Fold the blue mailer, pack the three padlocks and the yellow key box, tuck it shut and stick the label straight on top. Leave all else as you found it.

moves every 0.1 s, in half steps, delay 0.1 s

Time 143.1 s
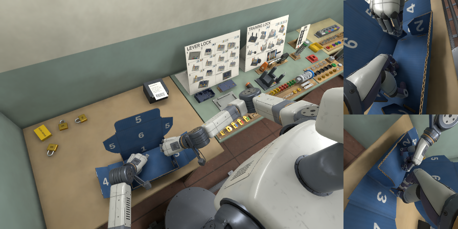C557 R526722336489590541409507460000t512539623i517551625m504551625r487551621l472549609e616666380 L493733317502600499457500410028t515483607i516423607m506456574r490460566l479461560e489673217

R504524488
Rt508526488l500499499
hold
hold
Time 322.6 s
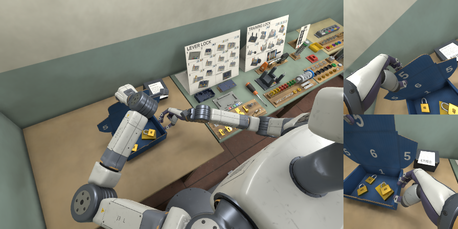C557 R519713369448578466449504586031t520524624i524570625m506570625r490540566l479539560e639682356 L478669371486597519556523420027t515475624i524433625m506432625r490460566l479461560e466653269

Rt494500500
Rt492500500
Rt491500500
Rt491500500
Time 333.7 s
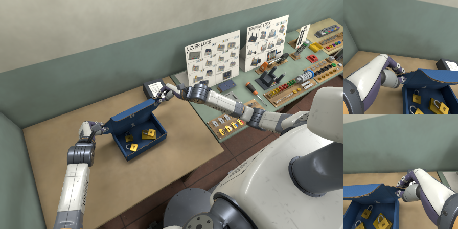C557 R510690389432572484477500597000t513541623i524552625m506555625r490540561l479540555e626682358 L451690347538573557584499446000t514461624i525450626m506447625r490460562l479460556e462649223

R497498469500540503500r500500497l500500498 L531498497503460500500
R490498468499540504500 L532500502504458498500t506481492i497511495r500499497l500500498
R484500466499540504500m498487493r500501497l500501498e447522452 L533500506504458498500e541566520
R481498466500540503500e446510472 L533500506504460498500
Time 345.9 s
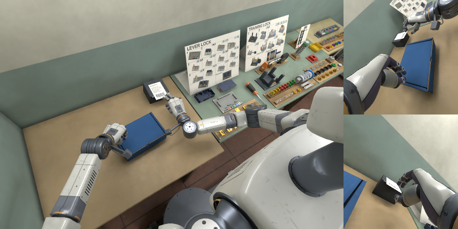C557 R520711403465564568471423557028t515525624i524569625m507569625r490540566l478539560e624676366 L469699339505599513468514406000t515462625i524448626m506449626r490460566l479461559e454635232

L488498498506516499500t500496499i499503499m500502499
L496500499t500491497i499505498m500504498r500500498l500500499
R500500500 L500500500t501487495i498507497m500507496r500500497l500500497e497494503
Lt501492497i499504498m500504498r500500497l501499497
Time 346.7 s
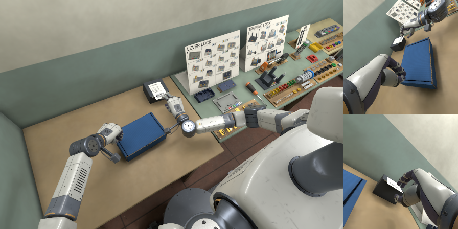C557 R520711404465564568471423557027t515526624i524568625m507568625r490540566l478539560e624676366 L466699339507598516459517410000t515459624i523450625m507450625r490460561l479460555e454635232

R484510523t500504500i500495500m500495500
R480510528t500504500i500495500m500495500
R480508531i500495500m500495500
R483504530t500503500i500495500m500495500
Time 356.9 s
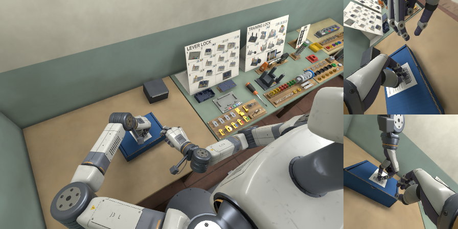C557 R519697343470587540449450570016t515531625i523562625m506562625r490540566l479539559e618689345 L494713350492599494425490435000t514460624i524452624m506451624r490459560l478460555e458641264

L532508511
L510506536
L483506550
L463506555
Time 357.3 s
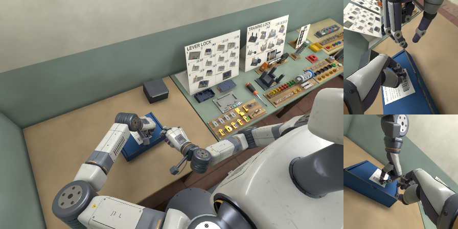C557 R519697343470587540449450570016t515531625i523562625m506562625r490540566l479539559e618689345 L496713355492599493425490435000t514460624i524453624m506451624r490459560l478460555e459642268

L458506556
L456506552
L451508545t500497499
L446508516e503494513
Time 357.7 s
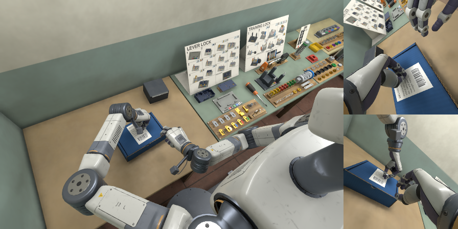C557 R519697343470587540449450570016t515531625i523562625m506562625r490540566l479539559e618689345 L489712364493600493425490435000t514460624i524452625m506451624r490459560l478460555e463643276

L444508486
L460510460m500501500
L483512445i499502499
L509512441i499502499
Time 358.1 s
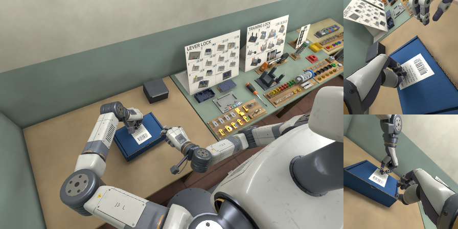C557 R519697343470587540449450570016t515531625i523562625m506562625r490540566l479539559e618688345 L482712360493600494425490435000t515459623i524451625m506450625r490459560l478460555e460641271

L528512440
L538512441t499497499
L539510442
L533510450
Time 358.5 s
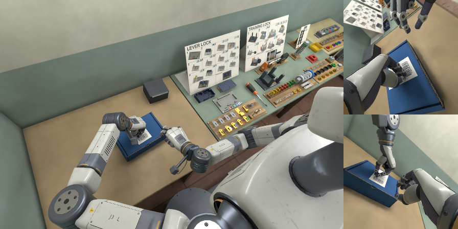C557 R519697343470587540449450570016t515531625i523562625m506562625r490540566l479539559e618688345 L488713349492599494425490435000t514460624i524452624m506451624r490459560l478460555e457641261

L527510460
L517508475
Le498496496
hold
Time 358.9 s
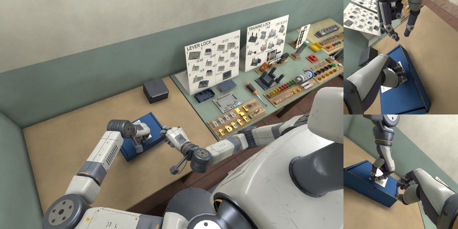C557 R519697343470587540449450570016t515531625i523562625m506562625r490540566l479539559e618688345 L491713344492599494425490435000t514460624i524452624m506451624r490459560l478460555e456641258

Lt500497499
hold
R502500501t500489500i500511500m500512500 L501500496t500500499i501496502m500496501r500500501
R505498504t500477499i500520500m500519500 L501488496t499513501i503484503m501483502r500500502l500500502
R509496508t500479500i500520500m500520500 L498472496t499528501i501471502m501472502r500502504
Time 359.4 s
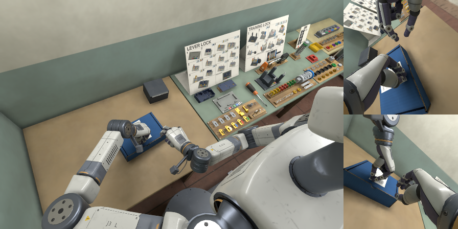C557 R519697343470587540449450570028t515525625i523568626m506569625r490540566l479539559e619688345 L492713344492599493425490435000t515460623i524450625m506449625r490459561l478460555e456640257

R514492511i500513500m500513500 L496454499t500531501i500471500m500473501
R517492511 L488450493i499479498m499481499r500501503l500500502
R517492511e511496514 L479454485t501509499i499488498m499489498
R517492511 L468462476m500494499
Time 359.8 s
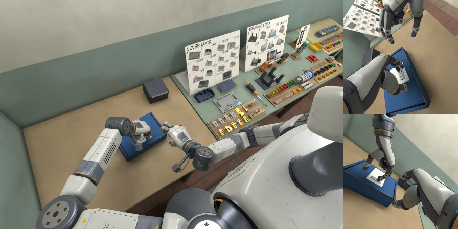C557 R523696346470587540449450570063t515508625i523585626m506586625r490540566l479539559e622688347 L489703342492599493425490435060t514492624i525417625m506417625r490460565l478460558e454636255

R516492513 L465468474r500500501l501500501
R516492513 L461474471i499500500
R517492514 L460476470
R517492511 L460476470t500499500l500501501e492476468
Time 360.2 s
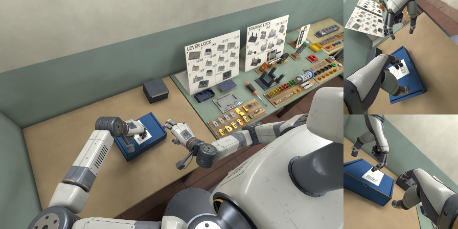C557 R526694348470587540449450570063t515508625i523585626m506586625r490540566l479539559e625687349 L482698337492599493425490435063t515493624i524415625m506414625r490460566l479460559e453633248

R517492511 L460476470
R515492510 L462476474
R512494510 L468480476
R509496508 L477488484
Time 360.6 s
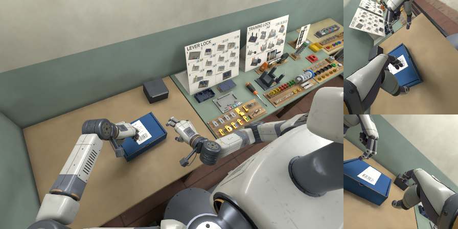C557 R529693350470587540448450570063t515508625i523585626m506586625r490540566l479539559e628686351 L475693332492599493425490435062t515492624i523415625m506414625r490460566l478461560e452629241

R505498504500502500500
hold
hold
L500500500
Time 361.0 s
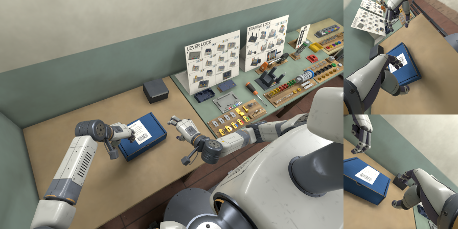C557 R529692351470587540449450570063t515508625i523585626m506586625r490540566l479539559e628686351 L473692330492599493425490435062t515492624i523415625m506414625r490460566l478461560e452628240

hold
hold
hold
hold
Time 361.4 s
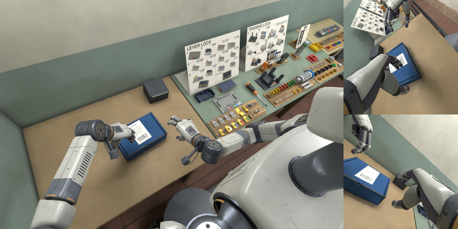C557 R529692351471587540449450570063t515508625i523585626m506586625r490540566l479539559e628686351 L473692330492599493425490435062t515492624i523415625m506414625r490460566l478461560e452628240

hold
hold
hold
hold
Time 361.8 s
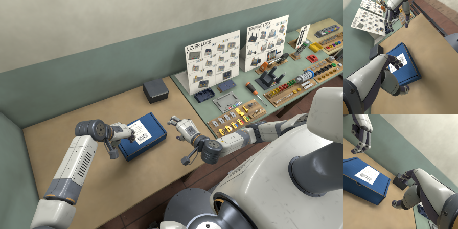C557 R529692351471587540449450570063t515508625i523585626m506586625r490540566l479539559e628686351 L473692330492599493425490435062t515492624i523415625m506414625r490460566l478461560e452628240

done
